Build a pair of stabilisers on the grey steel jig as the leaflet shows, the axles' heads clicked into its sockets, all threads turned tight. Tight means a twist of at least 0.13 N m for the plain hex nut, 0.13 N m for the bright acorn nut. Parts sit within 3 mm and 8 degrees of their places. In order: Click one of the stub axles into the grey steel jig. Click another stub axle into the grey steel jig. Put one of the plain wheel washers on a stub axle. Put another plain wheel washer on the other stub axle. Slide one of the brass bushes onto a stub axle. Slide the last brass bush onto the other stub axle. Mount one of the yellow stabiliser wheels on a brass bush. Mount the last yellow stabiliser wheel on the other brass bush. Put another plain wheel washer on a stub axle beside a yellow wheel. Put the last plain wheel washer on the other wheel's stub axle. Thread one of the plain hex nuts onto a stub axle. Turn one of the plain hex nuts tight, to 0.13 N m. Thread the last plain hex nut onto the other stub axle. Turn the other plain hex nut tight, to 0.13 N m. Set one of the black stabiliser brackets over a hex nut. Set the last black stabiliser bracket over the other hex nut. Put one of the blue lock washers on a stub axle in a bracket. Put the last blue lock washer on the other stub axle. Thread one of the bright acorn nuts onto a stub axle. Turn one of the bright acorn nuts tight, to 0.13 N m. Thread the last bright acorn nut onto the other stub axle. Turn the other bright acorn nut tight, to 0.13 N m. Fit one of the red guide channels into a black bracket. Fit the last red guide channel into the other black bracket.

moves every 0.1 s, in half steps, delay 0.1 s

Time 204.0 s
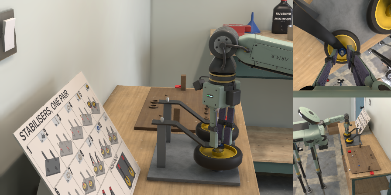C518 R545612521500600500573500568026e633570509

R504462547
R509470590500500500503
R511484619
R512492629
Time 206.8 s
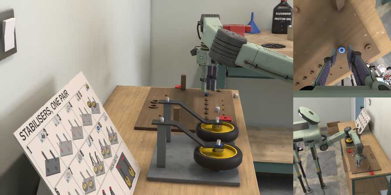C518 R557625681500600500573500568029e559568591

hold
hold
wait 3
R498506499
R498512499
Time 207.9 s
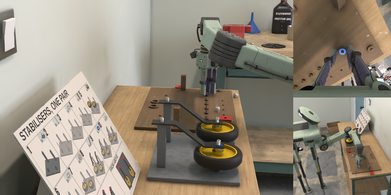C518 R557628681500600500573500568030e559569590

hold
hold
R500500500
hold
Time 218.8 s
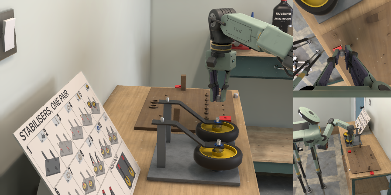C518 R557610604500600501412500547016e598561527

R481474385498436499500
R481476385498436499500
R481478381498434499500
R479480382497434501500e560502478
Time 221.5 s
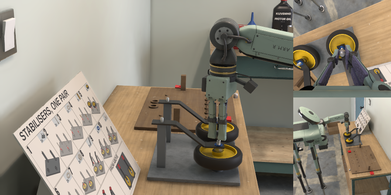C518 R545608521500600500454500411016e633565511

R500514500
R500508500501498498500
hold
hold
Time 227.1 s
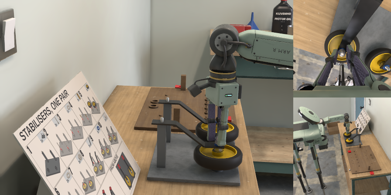C518 R545611521500600500465500594024e634563512

R500500500500392500500e501494503
R500500500500388500500e500500500
R499500502500390500500e500500500
R500500500500390500500e498504499
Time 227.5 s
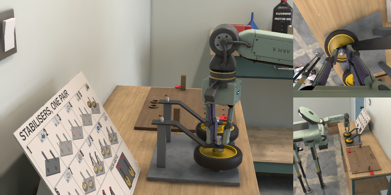C518 R545611521500600500408500540024e634563512

R500500500500390500500
R500500500500398500483e499506497
R500500500500436500500e497516493
R500500500500476500500
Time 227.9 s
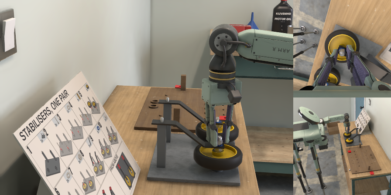C518 R545611521500600500407500463024e634563512

hold
R500498500500500500500
hold
hold
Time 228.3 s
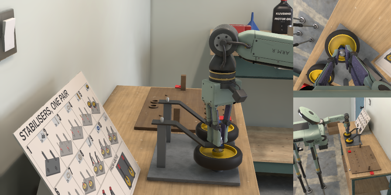C518 R545611521500600500411500453016e634564511

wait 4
R500496500
hold
hold
R500496500500544500500
R500496500500590500500
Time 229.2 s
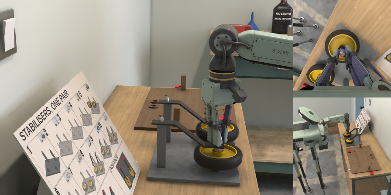C518 R545611521500600500410500456016e634564511

R500496500500610500500
R500496500500610500500
R500496500500608500500
R500496500500610500500e501504498
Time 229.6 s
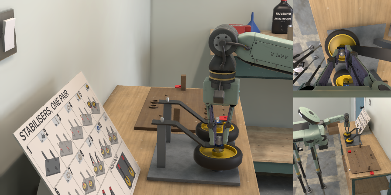C518 R545611521501600500405501532016e632570510

R500496500502612501500
R500496500502610501500e501504498
R499496502500608500500e503492502
R499496502499608502500
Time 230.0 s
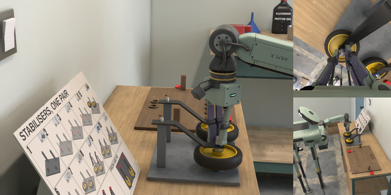C518 R545611521500600500459500591016e632572509

R499496502502608501500e502498501
R499496502502612501500e503494502
R499496502500612500500
R499496502500610500500e500500500
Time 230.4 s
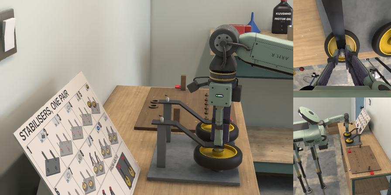C518 R545611521500600500537500593016e633571509

R499496502502610501500e502494501
R501498503502610501500
R501496503500608500500e502496501
R501496503500610500500e501492503
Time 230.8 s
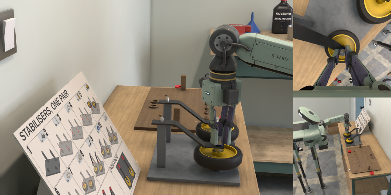C518 R545611521500600500593500537016e632572509

R501498503500608500500
R501498503502612501500e500498500
R501498503503612499500
R501498503500610500500e497500501
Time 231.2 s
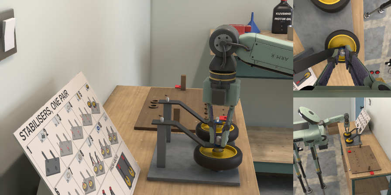C518 R545611521500600500592500460016e632571509

R501496503500610500500e501492503
R502498501500608500500
R502496501500608500500
R502496501501604498510e493518496
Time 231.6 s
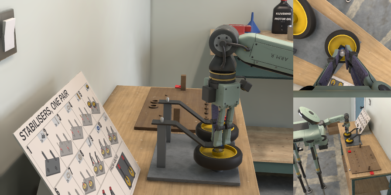C518 R545611521500600500535500406016e632572509

R502496501500566500508
R502498501500524500500
hold
R500502500500492500500
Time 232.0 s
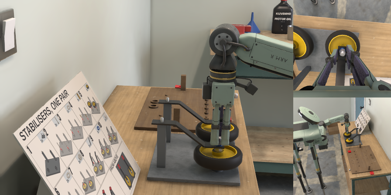C518 R545611522500600500495500400024e631574508

R500500500500454500500
R500500500500414500500
R500500500500394500500
R500500500500392500500
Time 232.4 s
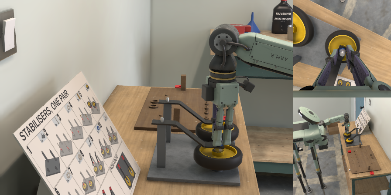C518 R545611522500600500536500407024e632572509

R501500498500390500500
R500500500500388500500e510466511
R500500500500390500500
R500498500500392500500
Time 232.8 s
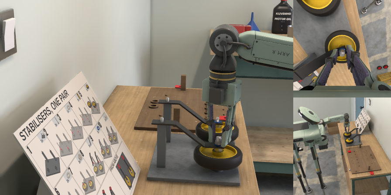C518 R545611521500600500592500462024e634566511

R500500500502390501500e503496502
R500500500502392501500
R500500500500390500500e499508497
R500498500500392500500
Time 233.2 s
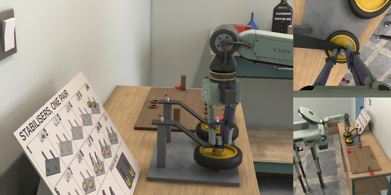C518 R545611521500600500592500540024e635563512

R500500500500390500500e499506497
R501500498500390500500e499506497
R500500500500390500500e500498500
R500500500500390500500e500500500
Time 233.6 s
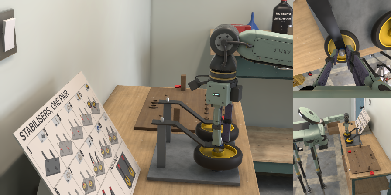C518 R545611521500600500534500594024e634564512

R500500500500392500500
R500502500500392500500e498506499
R500500500500392500500
R500500500500392500500e497504498
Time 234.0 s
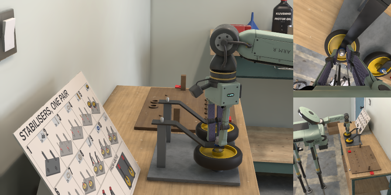C518 R545611521500600500456500590024e634563512

R500498500500390500500e497504498
R500500500500390500500e500500500
R500502500500392500500e498504499
R500500500500392500500
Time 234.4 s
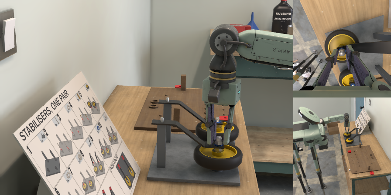C518 R545611521500600500405500530024e634563512

R500500500500392500500e499498502
R500498500500398500484e498504499
R500500500500434500500
hold
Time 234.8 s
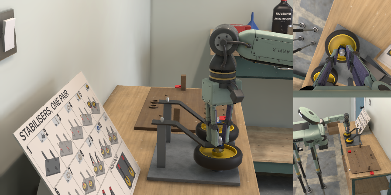C518 R545611521500600500410500457021e634563512

hold
hold
hold
hold
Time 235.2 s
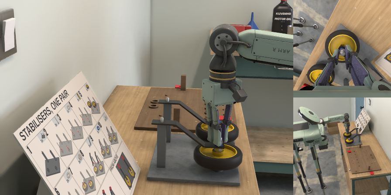C518 R545611521500600500411500454016e634563512

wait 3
R500502500
hold
hold
R500502500500544500500
R500504500500588500500
R498504499500608500500
R498504499500610500500
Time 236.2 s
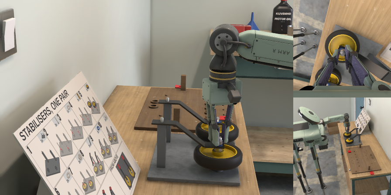C518 R546611521500600499401500483016e634565511

R500504500500608500500
R499504502500610500500e496516495
R499504502500610500500e498504499
R499504502501612498500
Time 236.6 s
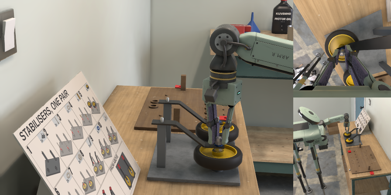C518 R546611521500600499419500559016e633570509

R499504502501610498500e498504499
R499504502500612500500e503500499
R499504502500610500500
R499504502500608500500e498504499
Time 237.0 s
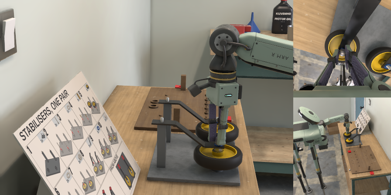C518 R545611521500600499488501599016e633571509

R499504502501610498500e502496501
R501504503500612500500
R501504503500610500500e502496501
R501504503501612498500
